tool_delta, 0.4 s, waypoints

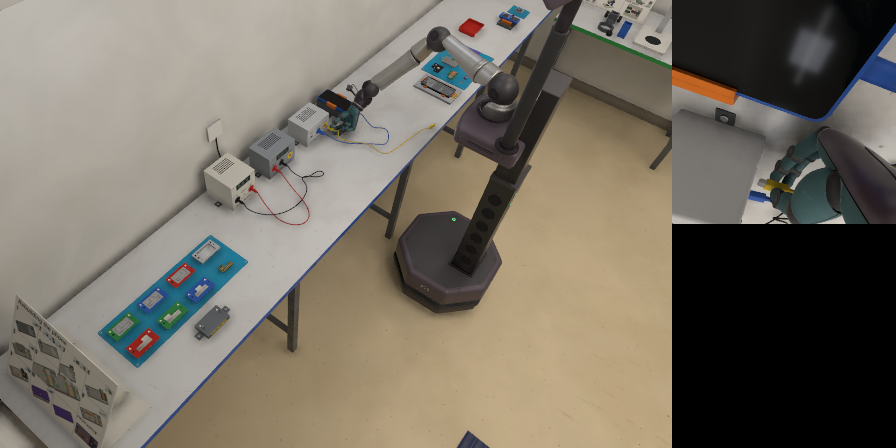R 107 1565 1729, -79 6 -61, 14 99 -8, 4, tips 15 37 124, 24 54 125, 6 57 124, -10 43 56, -22 42 51. Base. Camera 1612, 6 79 61, 100 -8 0

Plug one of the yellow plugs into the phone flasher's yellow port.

R509498502500500500496t502511496i498492497m500496498r500500500l500500500 B500500500
